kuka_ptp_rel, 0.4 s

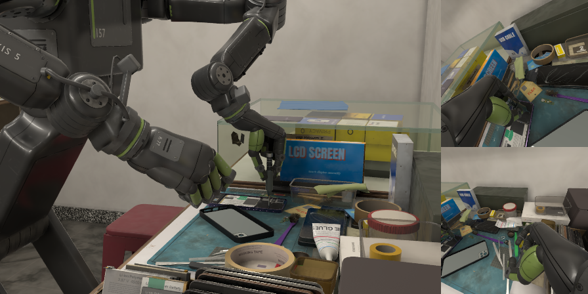R joints 106 86 -145 124 31 -6 92, 370 -243 135, 0 65 -76, 100 0 0, 16, tips 17 25 107, 17 69 108, 6 44 74, -10 40 66, -21 39 59. L joints 88 11 -123 112 -131 92 -28, 409 61 85, 8 -4 -100, -78 -62 -4, 1, tips 17 -34 124, 16 -56 126, 6 -45 62, -10 -44 55, -20 -38 54. Torso joints 449. Base. Camera 609 -901 349, -29 93 -21, 95 30 -1

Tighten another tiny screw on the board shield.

R: GRIP(16.3)
L: PTP_REL {A1 2.94, A2 2.81, A3 -4.33, A4 4.52, A5 -8.12, A6 -7.84, A7 -7.90}
L: GRIP(0.0)
